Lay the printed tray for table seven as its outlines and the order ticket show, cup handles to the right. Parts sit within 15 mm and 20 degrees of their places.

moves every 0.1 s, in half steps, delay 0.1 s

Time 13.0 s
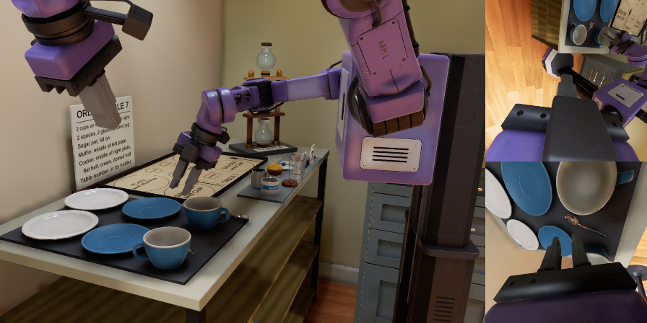C516 R462589487458591502587541474023e511540566 L457528389515585551534447577000e530480382

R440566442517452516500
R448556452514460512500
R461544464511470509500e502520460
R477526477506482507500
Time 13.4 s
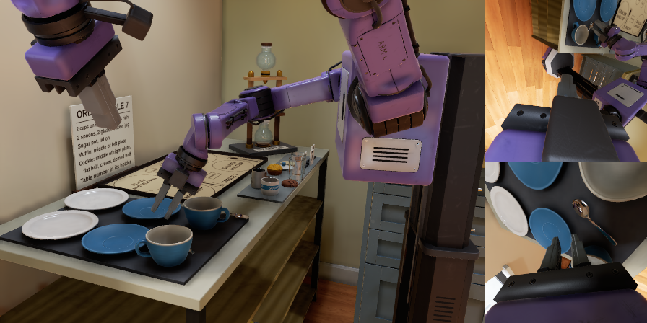C516 R454598480452588500588548496023e510543559 L457528389515585551534447577000e530480382

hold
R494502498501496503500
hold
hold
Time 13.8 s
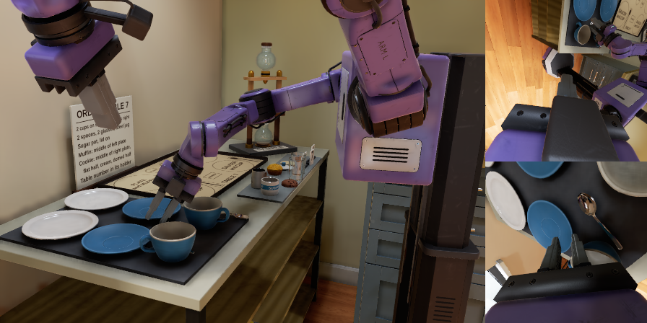C516 R451600478450587499587550502023e510545556 L457528389515585551535447577000e530480382

R500500500
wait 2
R496524498
R492546499
R490562498e510530487
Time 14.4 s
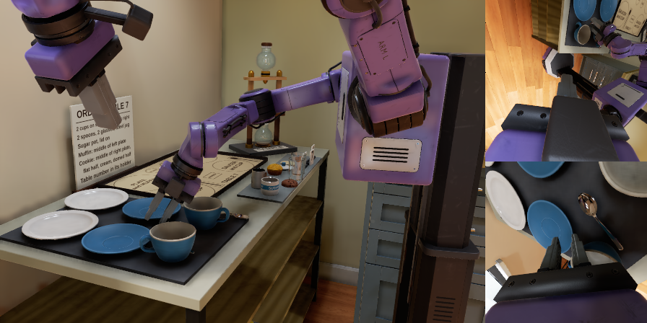C516 R451601478450587499587550503023e510545556 L457528389515585551534447577000e530480382

R490560498
R488554497
R486538498
R480522500
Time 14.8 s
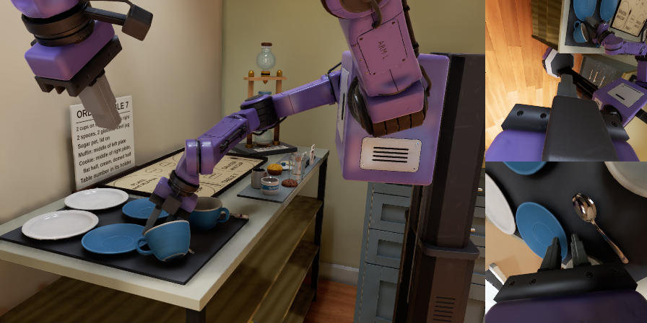C516 R449611477450587499587550503023e512549553 L457528389515585551534447577000e530480382

R476510501
R478502500
R482500501
R489500500
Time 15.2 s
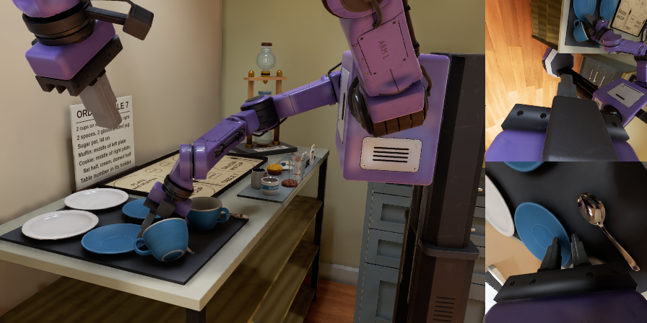C516 R446613477450587499587550503023e512549551 L457528389515585551535447577000e530480382

hold
R498500499500500500477
hold
hold
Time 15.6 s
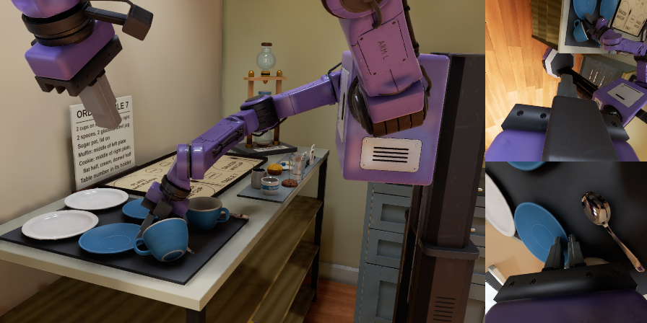C516 R445612477449586499586551503013e512549551 L457528389515585551535447577000e530480382

hold
hold
R502506501
hold
R502506501500500496500
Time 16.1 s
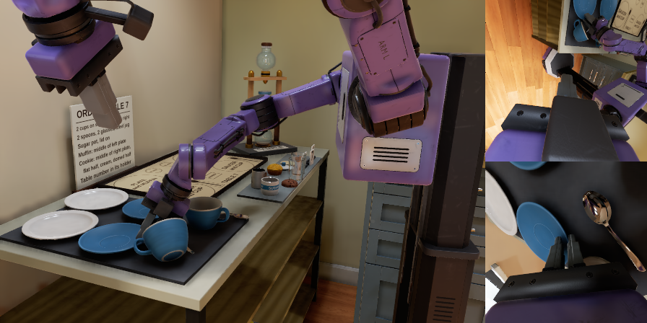C516 R445612477448586499586552503013e512549551 L457528389515585551535447577000e530480382

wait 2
R504488502
R504470502e497492507
R502444501e494482508
R497428501e492476508
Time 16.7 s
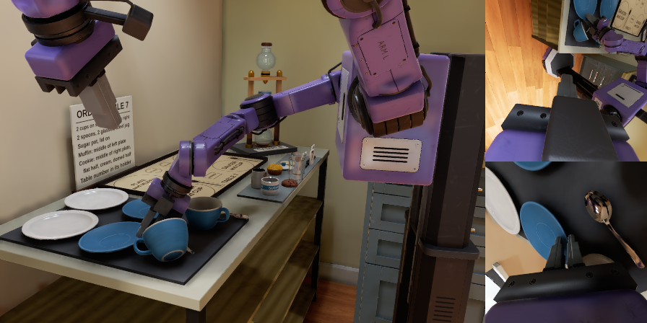C516 R445608477448586498585552502010e511548552 L457528389515585551534447577000e530480382

R491418501
R487418501
R489424500
R496430505e493470506
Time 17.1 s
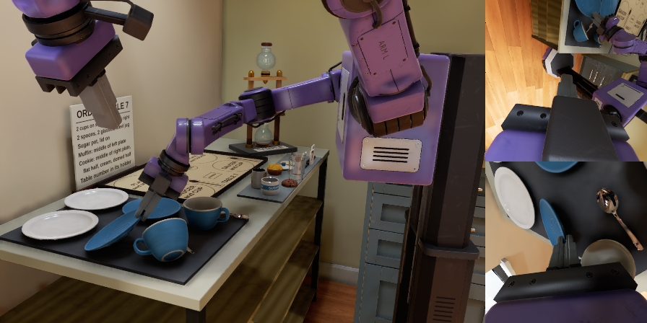C516 R443597477449586499586551502004e510543553 L457528389515585551534447577000e530480382

R508432527499498497500e496478535
R520434560500496500500e500480572
R531450597500494500500e510488610
R539470625500494500500e523494633
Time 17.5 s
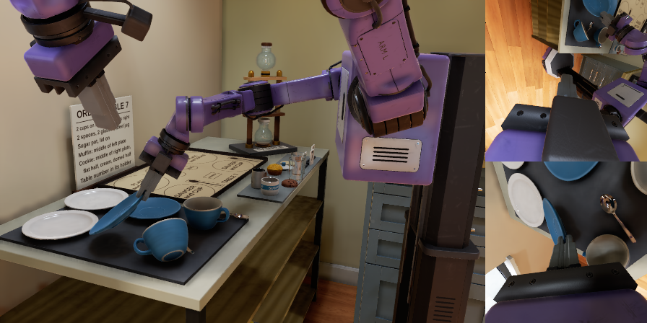C516 R445586482450587498587550503003e509539557 L457528388515584552534447577000e530480382

R544488640500494500500e539502646
R545498647500494500500e551498647
R547500647502494501500e564500642
R547500647502494501500e576496636
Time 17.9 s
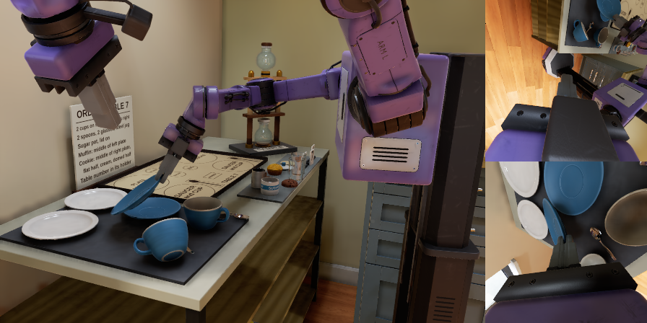C516 R452583507450586495586550507003e517538585 L457528389515584551534447577000e530480382

R550500646501494498500e588498628
R549500648501494498500e599494621
R547500647500494500500e609492613
R547502647500494500500e617486603
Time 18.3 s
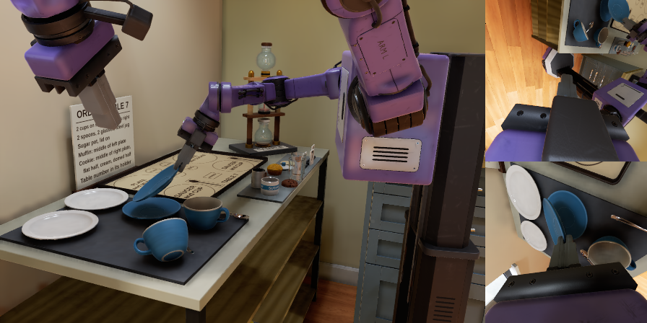C516 R459583527450587494586550510003e527538600 L457528389515584551534447577000e530480382

R547500647502494501500e626482594
R549500648500494500500e633476581
R549500648502494501500e639472571
R548500646500494500500e640466558
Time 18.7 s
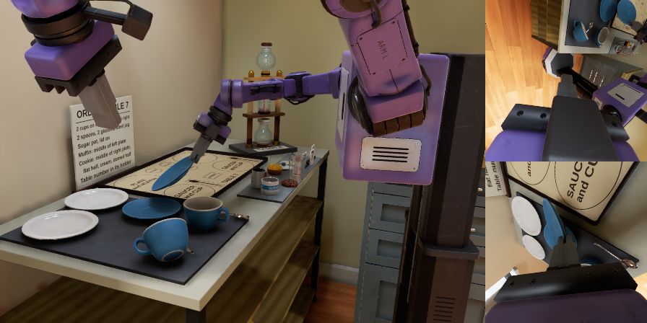C516 R466583550451587492586550513003e547536616 L457528389515584551534447577000e530480382

R548498646e638464544
R548500646500494500500
R546500645
R546498645502494501500
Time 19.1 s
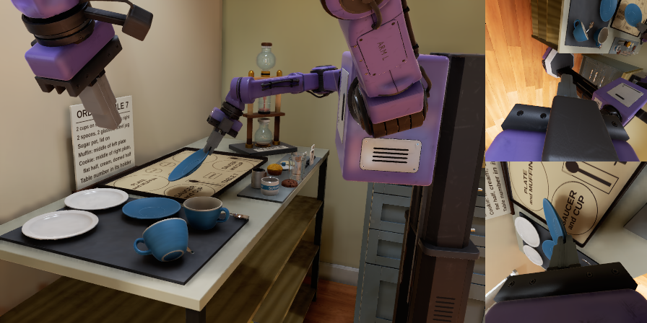C516 R475583576451587490585550516003e574529625 L457528389515584551534447577000e530480382

R546498645502494501500
R546498645502494501500
R545500647500494500500e584470490
R545500647500494500500e570470488
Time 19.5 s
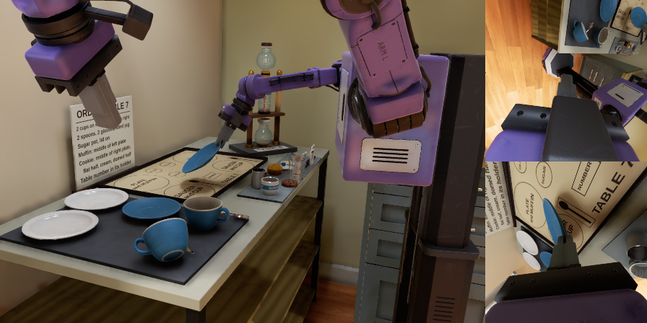C516 R482583596451587489585550519003e587525625 L457528389515585551534447577000e530480382

R547498647502494501500
R548498646502494501500
R548498646502494501500
R546498645502494501500
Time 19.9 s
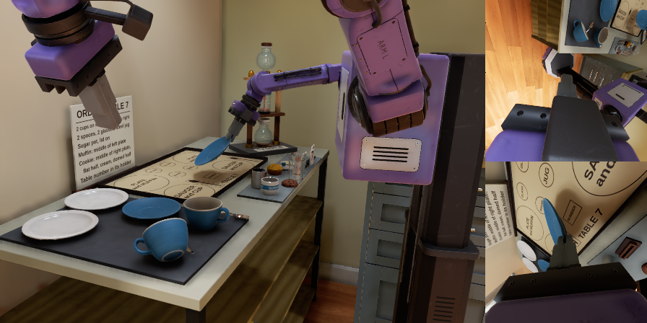C516 R489583620452587487584550521003e597521623 L457528389515585551534447577000e530480382

R546500645502494501500
R545504642502494501500
R542518628
R535532608502496501500
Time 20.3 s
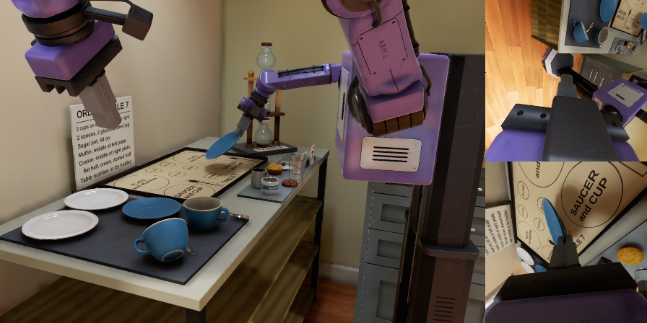C516 R497584645452587485583550525003e600521622 L457528389515585551534447577000e530480382

R525542575
R514542545
R507530520
R503516508500500500500
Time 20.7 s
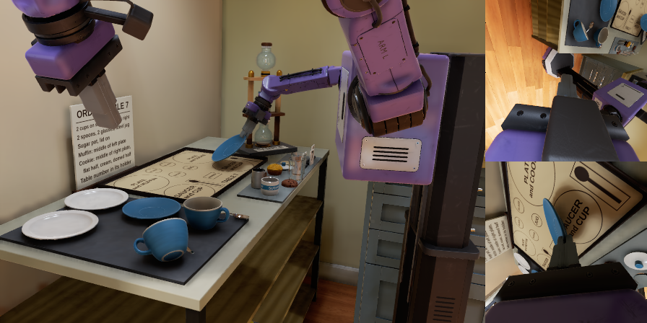C516 R501591655452587485583550526003e598522623 L457528389515585551534447577000e530480382

hold
hold
hold
R498512499
R501526498
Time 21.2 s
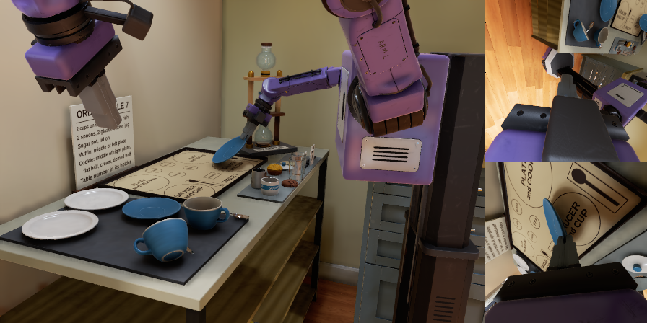C516 R501591656452587485583550526003e597523623 L457528389515585551534447577000e530480382

R512542503
R525552508
R536562513
R540572512
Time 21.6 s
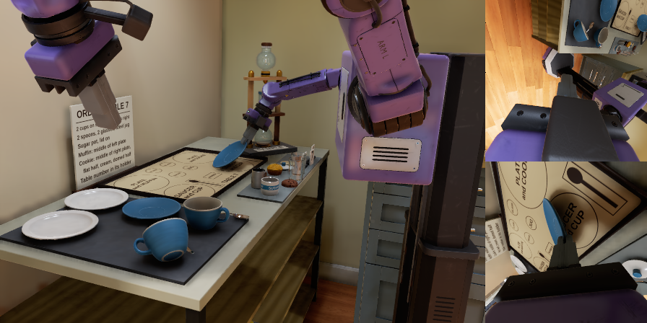C516 R502597656451586485582552526004e597523623 L457528389515585551534447577000e530479382

R536576513
R530574510501498492511
R521564507
R511546505502500494508
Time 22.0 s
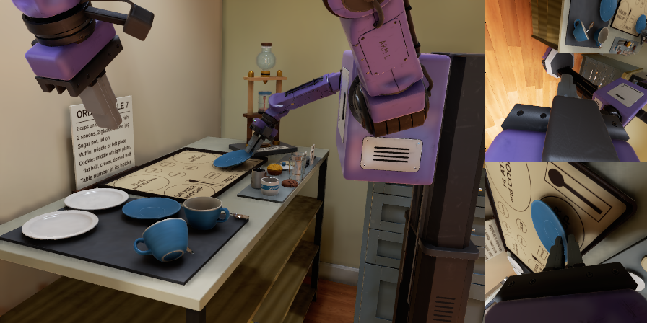C516 R507607658450585484581552526016e597524623 L457528389515584551535447577000e530480382

R506524502502500496500
hold
hold
R502500501
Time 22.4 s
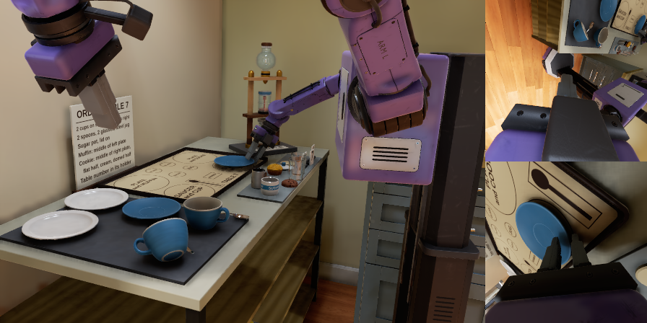C516 R509613658452586484582550526024e595525623 L457528389515585551535447577000e530480382

hold
hold
hold
hold
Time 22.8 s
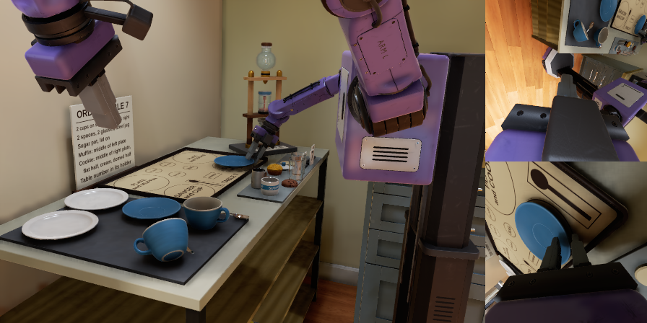C516 R509613658453587485583550526024e595525623 L457528389515585551534447577000e530480382

hold
R506488502
R509474499
R509450484500496500500e531480493 Le502500501
R502438458500492500500e534474490
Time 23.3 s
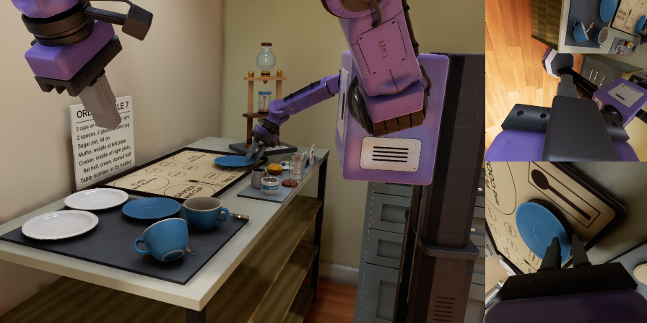C516 R509611658453587485583550526024e596525623 L457528389515585551534447577000e530480382

R482448423501486498500
R458466394502480496500
R438484372502478496500
R431494365502476496500
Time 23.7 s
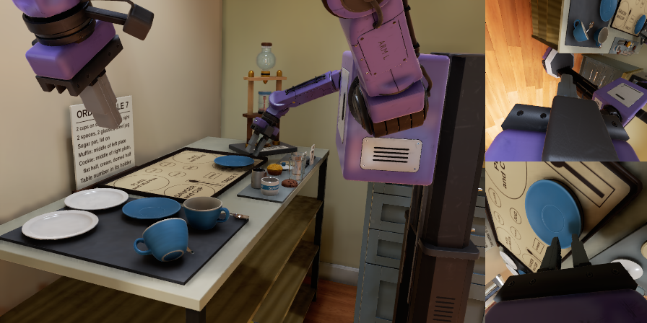C516 R508603649454587482581549531024e600521622 L457528389515585551535447577000e530480382

R427498363501476498500
R428496362500476500500
R430496362500476500500
R430496362500476500500
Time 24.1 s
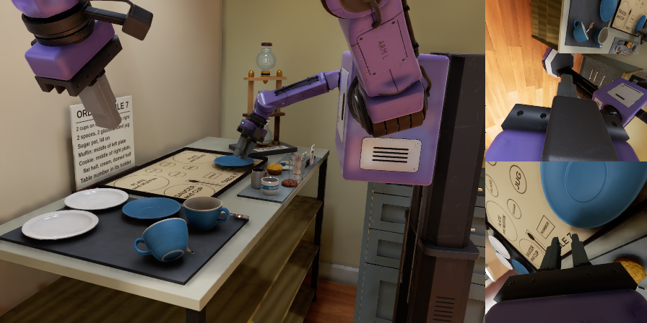C516 R495602625459588477576548544024e593523624 L457528389515585551534447577000e530480382

R430496362500476500500
R429496364500476500500
R431496365500478500500
R431496363498478499500
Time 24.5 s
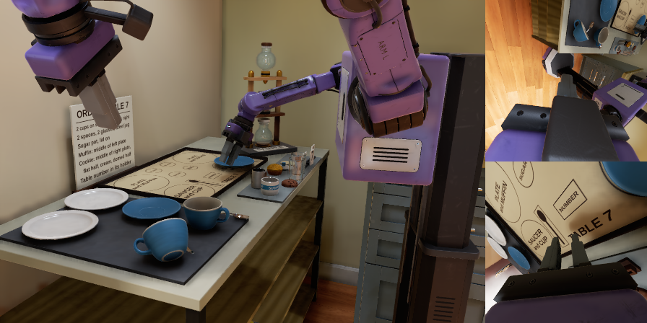C516 R485602606462588472571547552024e585526625 L457528389515585551534447577000e530480382

R430496362498478499500
R430496362497476501500e400534484
R430496362499476502500
R431496363499476502500
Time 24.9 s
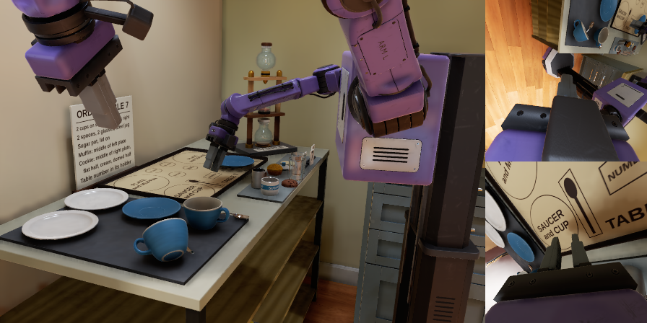C516 R473601584466588467564547561024e570531624 L457528389515585551534447577000e530480382

R430496362499478502500
R431496365497478503500
R430496367497478503500e393526445
R436496374497478503500e405522443
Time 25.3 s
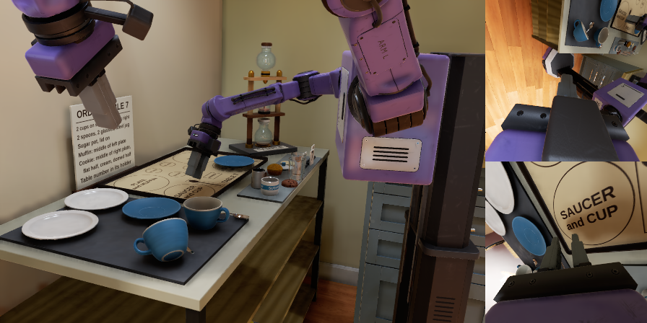C516 R462601562470588462555548568024e552535618 L457528389515585551534447578000e530479382

R448494400498482504500e424520449
R466496432
R480496464499494502500
hold
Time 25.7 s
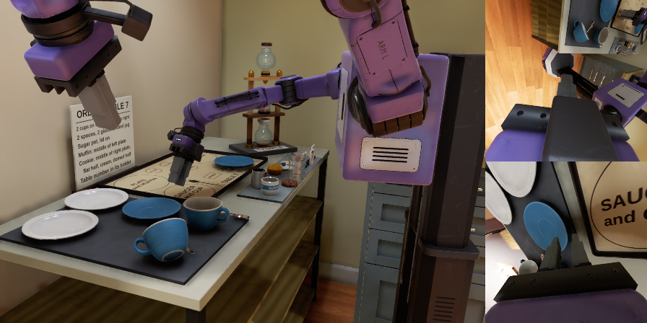C516 R452600543473587458547550573024e537539609 L457528389515585551534447577000e530480382

hold
R500500500
hold
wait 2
R497524497
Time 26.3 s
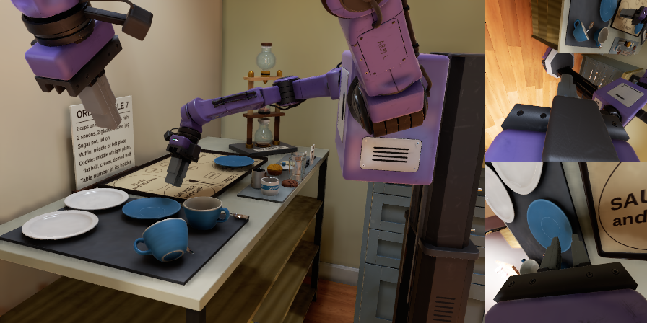C516 R452600542474587458546550573024e537539609 L457528389515585551534447577000e530480382

R495546491
R494562489
R494560489
R496548490
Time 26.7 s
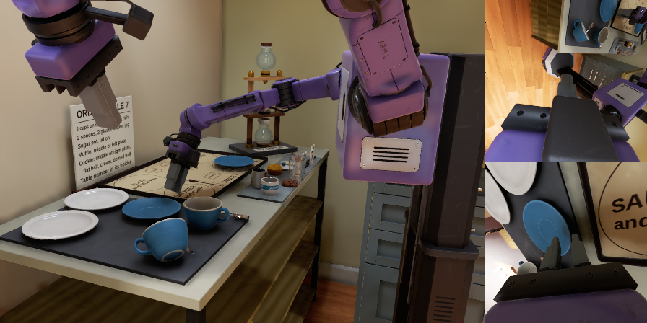C516 R451605541474587458546550573024e536541607 L457528389515585551534447577000e530480382

R494536489
R492522484
R488512478e486516481
R487504479e489512485
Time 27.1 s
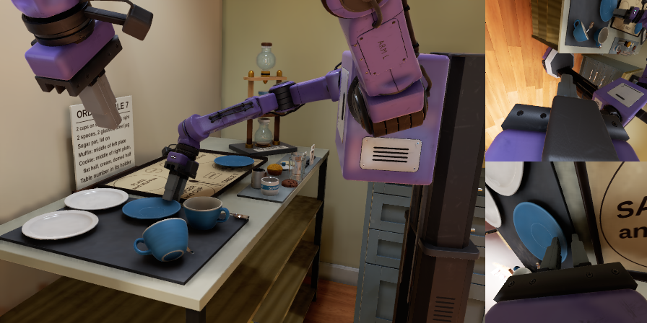C516 R450613539474587457546550573024e533544604 L457528389515585551534447577000e530480382

Re491506490
R495502491
hold
hold
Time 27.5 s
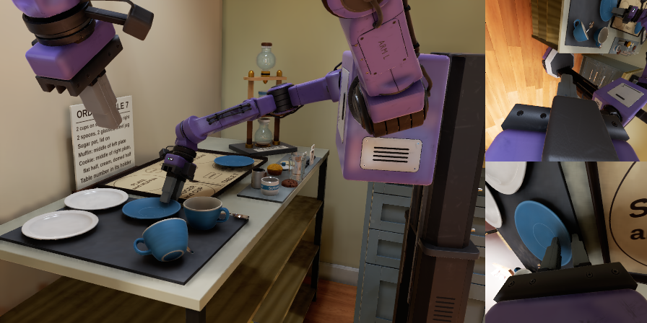C516 R449613537474587458546550573024e532544603 L457528389515585551535447577000e530480382

R498502499500500500476
hold
hold
hold
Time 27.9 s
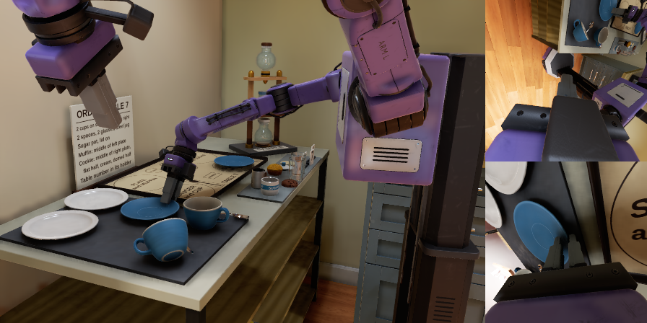C516 R448612536473586457546550573014e532544603 L457528389515585551535447577000e530480382

hold
hold
R501488503
R501470503
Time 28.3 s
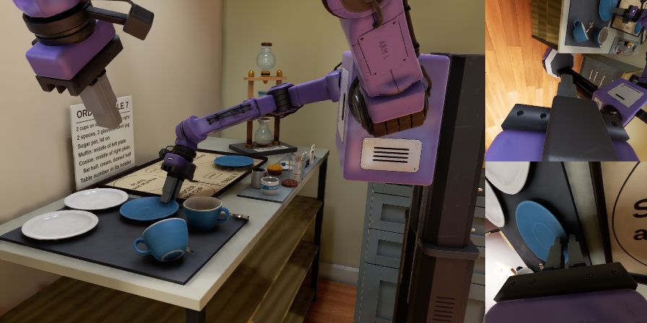C516 R448612536473586456546552572013e532545603 L457528389515585551535447577000e530480382

R501444503
R500428500e497470507
R496418494e494468504
R493420491
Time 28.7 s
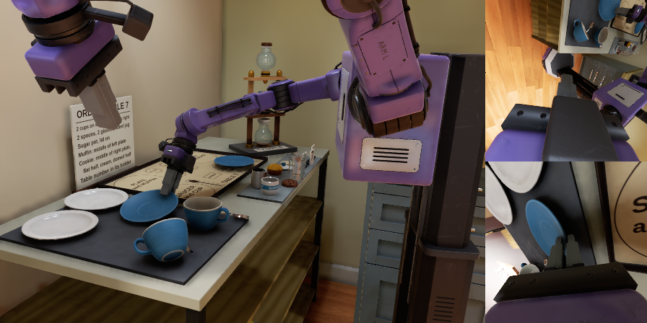C516 R448605536472586456546552572009e532541604 L457528389515585551534447577000e530480382

R494434493
R498452499
R509458521
R519460549
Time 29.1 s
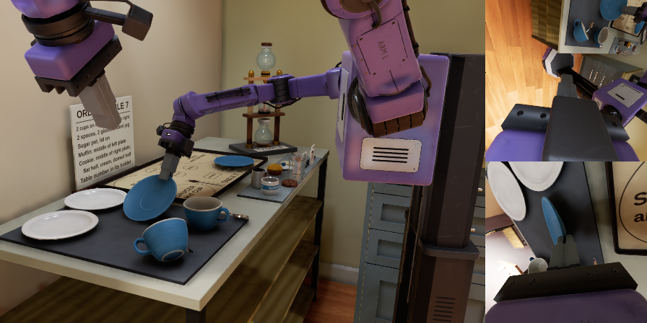C516 R447593535474587458546550573004e532536605 L457528389515585551534447577000e530480382

R533470587e559486551
R543482615e576494558
R550492636
R552496641
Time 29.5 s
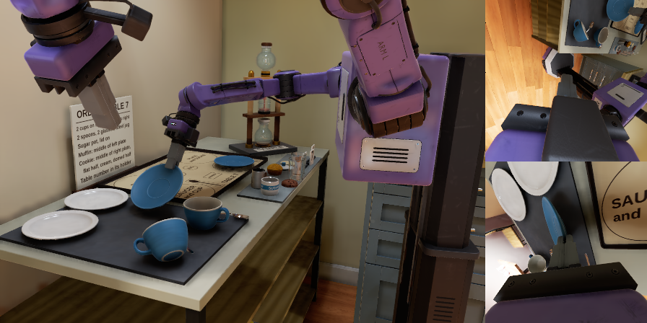C516 R452589548474587458546550573004e542534613 L457528389515584551534447577000e530480382

R554500642
R550500636
R545504621
R537510598
